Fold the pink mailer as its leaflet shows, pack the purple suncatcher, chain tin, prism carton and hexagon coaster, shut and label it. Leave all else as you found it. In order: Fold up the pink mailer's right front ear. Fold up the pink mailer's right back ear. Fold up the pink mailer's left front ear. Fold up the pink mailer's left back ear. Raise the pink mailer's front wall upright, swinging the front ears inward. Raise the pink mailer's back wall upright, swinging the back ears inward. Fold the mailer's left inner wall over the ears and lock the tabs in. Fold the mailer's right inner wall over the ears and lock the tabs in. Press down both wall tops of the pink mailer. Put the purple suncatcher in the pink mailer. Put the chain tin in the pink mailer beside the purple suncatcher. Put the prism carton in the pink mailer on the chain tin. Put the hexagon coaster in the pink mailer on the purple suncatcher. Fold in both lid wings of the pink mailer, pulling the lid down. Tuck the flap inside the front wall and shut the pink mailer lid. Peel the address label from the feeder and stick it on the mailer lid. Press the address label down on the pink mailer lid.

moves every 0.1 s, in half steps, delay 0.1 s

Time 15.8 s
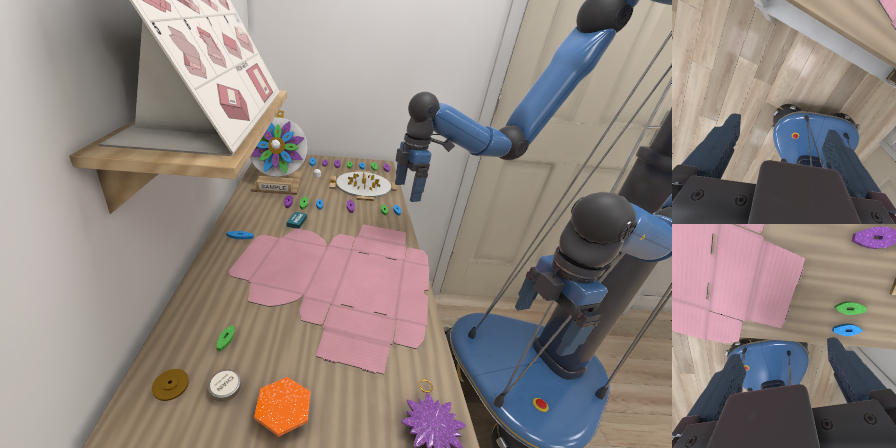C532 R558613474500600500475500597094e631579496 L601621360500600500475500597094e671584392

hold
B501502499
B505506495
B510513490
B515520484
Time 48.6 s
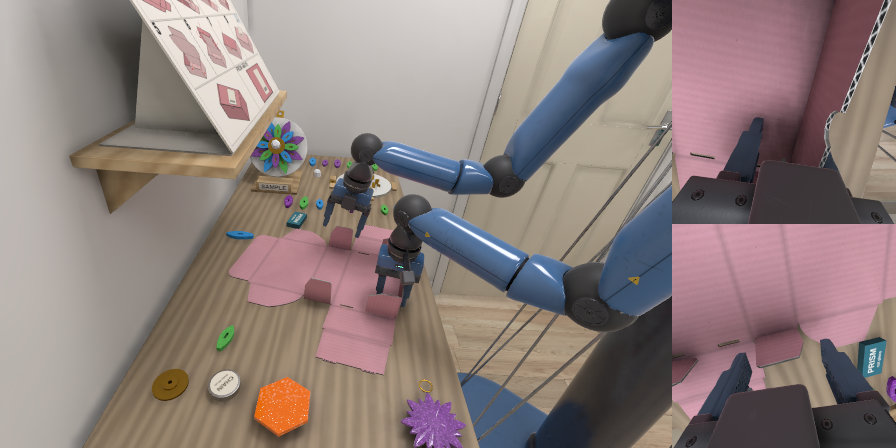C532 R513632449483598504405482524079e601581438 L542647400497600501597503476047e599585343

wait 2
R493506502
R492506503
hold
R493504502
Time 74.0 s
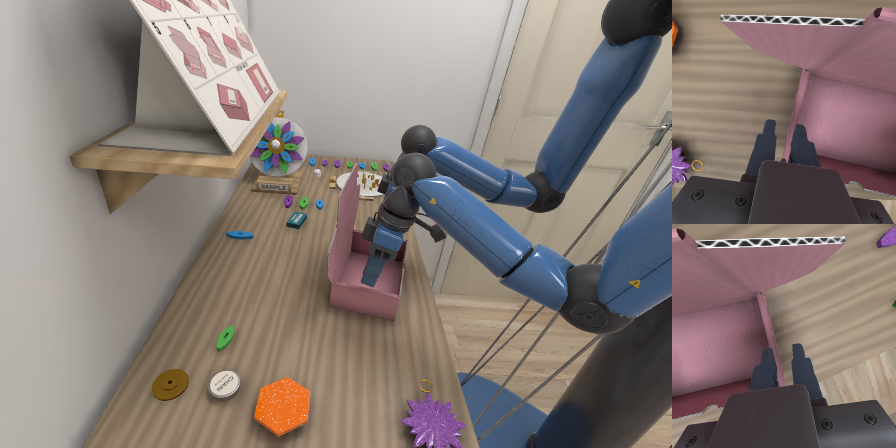C532 R539621444484597517527488596020e625587434 L524621387477597493521512597021e597585342

hold
hold
R504500498 L504500498
R506498500 L505500497
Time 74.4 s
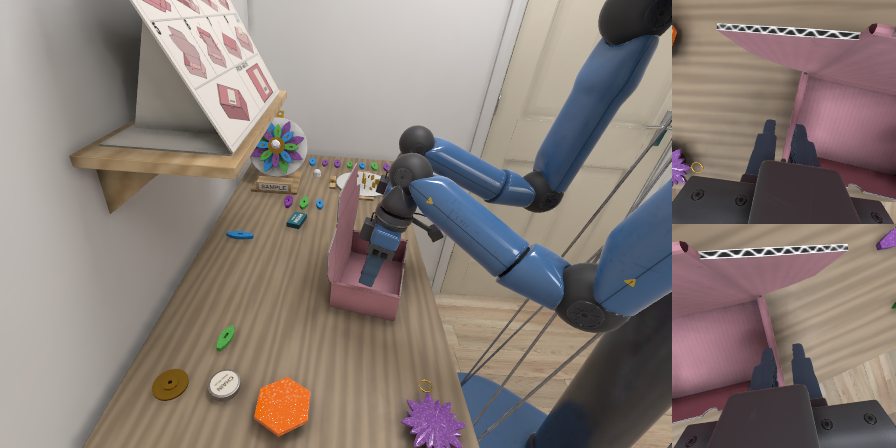C532 R538621444484597517527488596020e624587434 L524621387478597493521512597021e597585342

R506498500 L505498497
hold
hold
L512504468501480501521
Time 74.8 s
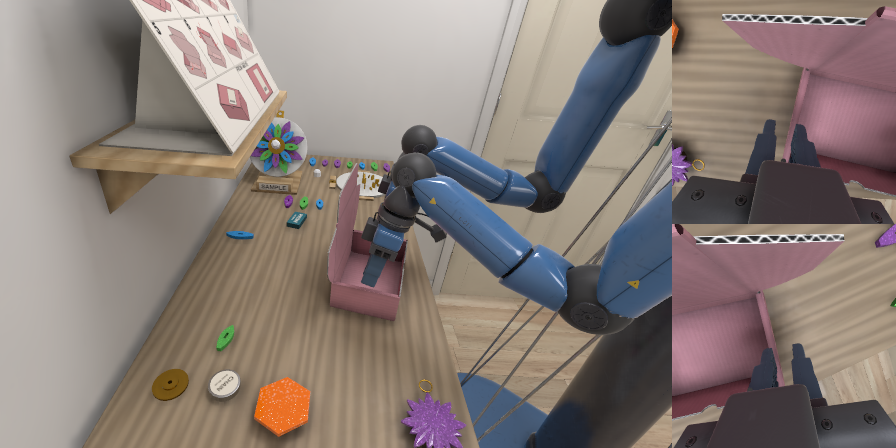C532 R539621444484597517527488596020e625587434 L525621386478597493521512597021e597585342

L525508436503458503540
L533510422504450501500
L533510422504450501540
L531510423504450501540
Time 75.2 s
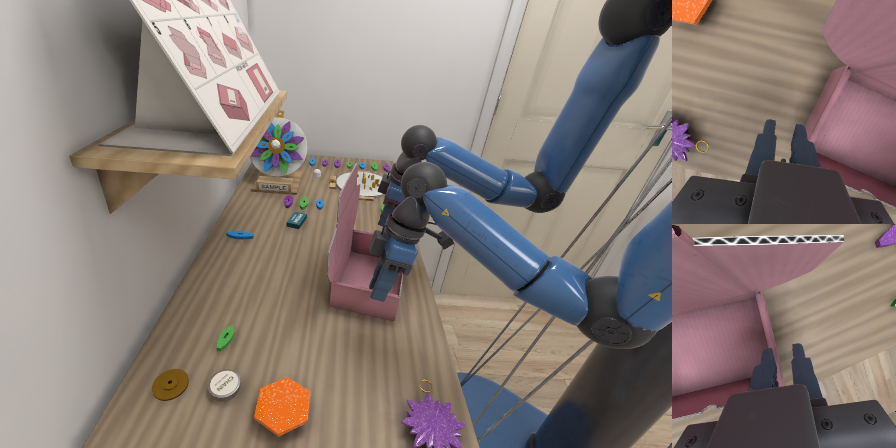C532 R539621444484597517527488596020e625587434 L529622375479597490497510599021e603587336

L531510423504448501540
L531510423504448501540
L533510422503448503533
L533510422503448503500
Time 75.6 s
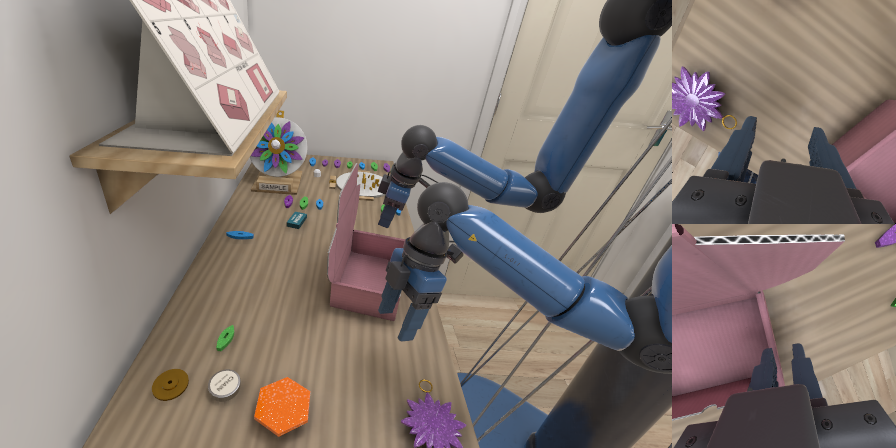C532 R539621444484597517527488596020e625587434 L536624358483597486459506591061e613588329

L533508422504448501500
L531508423504450501500
L531510423504450501500
L531510423503448503500
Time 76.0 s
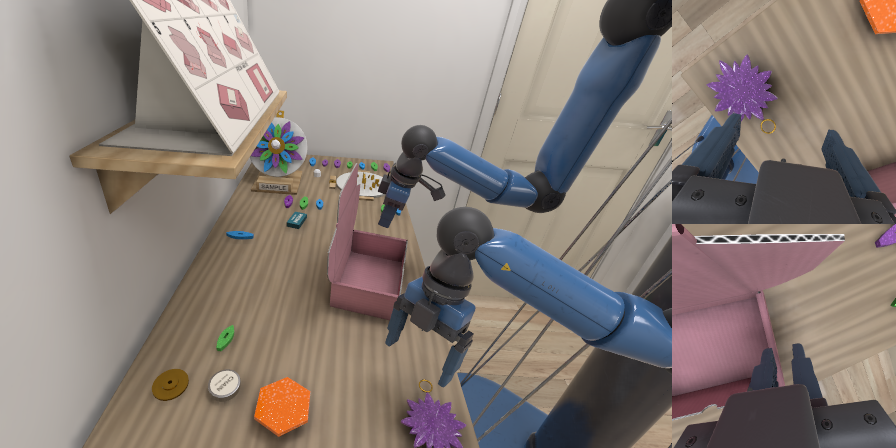C532 R539621444484597517527488596020e625587434 L543626341487598483427502568094e623588325

L530508430501452501500
L519504458500472500500
L505502486500490500500
L501500499
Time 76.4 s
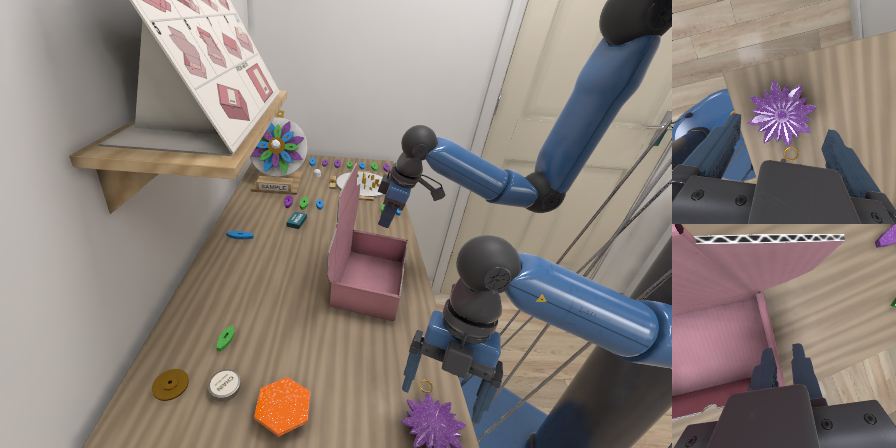C532 R540621444484597517527488596020e625587434 L548628327492598483409500541094e630587325

hold
L500504500
L499524499500502500500
L500542497
